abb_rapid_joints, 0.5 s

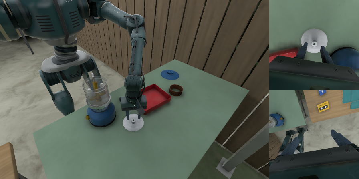R joints 154 -12 119 104 30 75 114, 323 -446 453, 0 0 -100, 0 -100 0, 110. L joints 81 11 -115 58 97 -63 12, 547 84 49, -1 0 -100, -57 -82 1, 45. Torso joints 436. Base. Camera 858 -179 570, -58 50 -65, 65 76 0
T_ROB_R: MoveAbsJ [153.8,-12.1,118.6,104.0,29.7,75.0,113.9], vmax, fine, tool0;
T_ROB_R: g_MoveTo 110.0;
T_ROB_L: MoveAbsJ [80.8,10.6,-115.0,57.6,97.4,-62.8,12.5], vmax, fine, tool0;
T_ROB_L: g_MoveTo 44.7;
Set_torso [435.9];
Set_base [0.0,0.0,0.0];

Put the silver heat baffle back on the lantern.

T_ROB_L: MoveAbsJ [76.7,8.2,-115.1,52.5,95.8,-60.9,11.1], vmax, fine, tool0;
T_ROB_L: g_MoveTo 15.7;
